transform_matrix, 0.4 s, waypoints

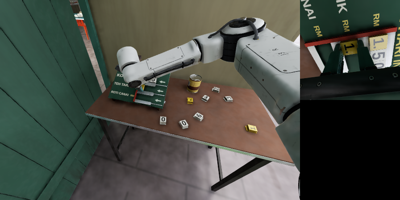R 873 -224 96, 22 -45 -87, 37 -78 50, 31. Base. Head -49 43. Camera 497 133 477, 48 -55 -68, -75 -66 0
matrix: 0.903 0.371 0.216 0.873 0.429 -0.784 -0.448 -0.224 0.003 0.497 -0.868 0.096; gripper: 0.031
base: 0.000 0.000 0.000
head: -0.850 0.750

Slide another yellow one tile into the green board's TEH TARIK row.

matrix: 0.903 0.369 0.219 0.875 0.429 -0.781 -0.453 -0.223 0.004 0.503 -0.864 0.096; gripper: 0.048
head: -0.848 0.751
